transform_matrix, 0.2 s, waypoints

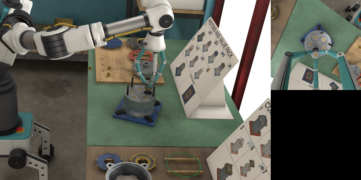R 645 -466 132, 0 0 -100, 2 100 0, 26, tips 0 -20 199, 16 9 199, -18 10 200. Base. Camera 353 -1747 908, 16 83 -53, 99 -13 9
matrix: -1.000 0.020 -0.002 0.645 0.020 1.000 0.004 -0.466 0.002 0.004 -1.000 0.132; gripper: 0.026; thumb: 0.000 -0.020 0.199; index: 0.016 0.009 0.199; middle: -0.018 0.010 0.200
base: 0.000 0.000 0.000

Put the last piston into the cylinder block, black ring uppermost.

matrix: -1.000 0.020 0.001 0.645 0.020 1.000 0.003 -0.465 -0.001 0.003 -1.000 0.125; gripper: 0.011; thumb: 0.000 -0.013 0.197; index: 0.007 0.003 0.196; middle: -0.006 0.003 0.196
